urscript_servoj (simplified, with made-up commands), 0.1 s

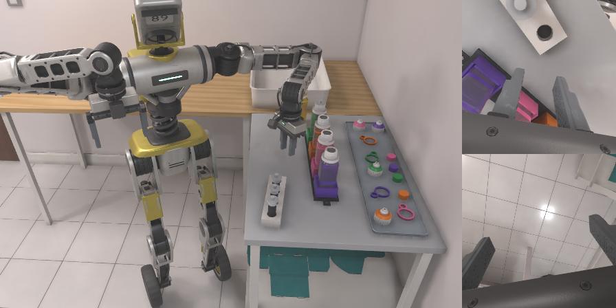R joints 133 52 -103 114 -58 98 -118, 348 -204 365, 0 0 -100, 0 100 0, 110. L joints 66 80 -69 128 -95 90 -37, 326 316 157, 0 0 -100, -99 -10 0, 35. Torso joints 476. Base. Camera 1232 -284 903, -75 32 -58, 41 91 -2
right: servoj([2.3178, 0.9103, -1.8048, 1.9980, -1.0121, 1.7182, -2.0656])
right: rq_move(0)
left: servoj([1.1458, 1.3992, -1.2051, 2.2331, -1.6576, 1.5767, -0.6450])
left: rq_move(175)
set_torso([0.476])
set_base([0.000, 0.000, 0.0000])

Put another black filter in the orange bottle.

right: servoj([2.3181, 0.9104, -1.8044, 1.9972, -1.0110, 1.7189, -2.0661])
left: servoj([1.2020, 1.2083, -1.2925, 2.1570, -1.7145, 1.5866, -0.5373])
set_base([0.000, 0.000, -0.0004])
